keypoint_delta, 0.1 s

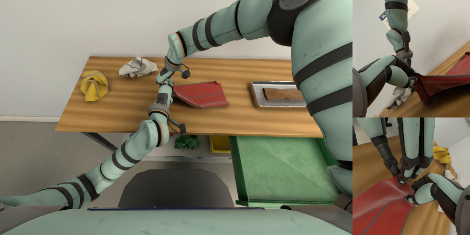R -31 465 385, 27 96 1, -96 27 -4, 0, tips 10 33 105, 19 43 105, 3 44 106. L -20 410 329, 16 70 70, -2 71 -71, 0, tips 14 -37 102, 17 -49 105, 3 -47 104. Base. Head 0 55. Camera 1355, 0 88 47, 100 0 0

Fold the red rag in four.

R496501503507497496492501495t503494500i499509500m501508500 L500500500500503497500497503t500494498i500507498m500502499
